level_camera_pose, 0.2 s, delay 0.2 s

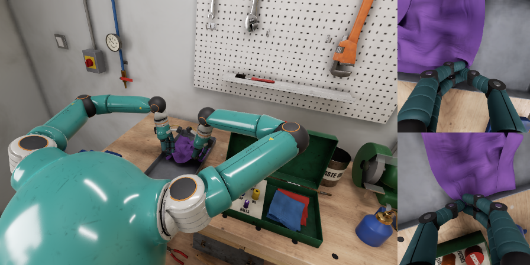R 30 599 715, -9 98 20, 57 -11 81, 0, tips 0 -6 143, 12 6 145, -12 5 144. L -104 612 751, 19 98 -9, -23 -4 -97, 0, tips 0 1 142, 12 -5 145, -12 -3 144. Base. Camera 665, 3 55 83, 100 -5 0
R507650429491598520557489581000t500500500i500500500m500500500 L474653438519598491477496403000t500500500i500500500m500500500 B500500500

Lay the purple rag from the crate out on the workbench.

R511649427486596526555485582000t500514492i500488495m500489495 L474656433512599495475498403000t500488493i500512495m500510495
